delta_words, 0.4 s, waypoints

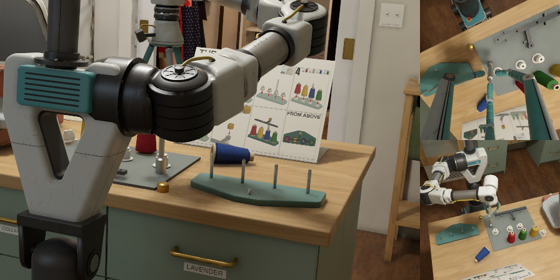R -92 338 1626, 0 100 0, -30 0 95, 29, tips 0 -21 200, 18 11 200, -18 11 200. Base. Camera 1414, 1 25 97, 100 -6 0

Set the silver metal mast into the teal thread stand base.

R left 1 down 59 tipaway 0 close 28t500514496i483491494m517491494
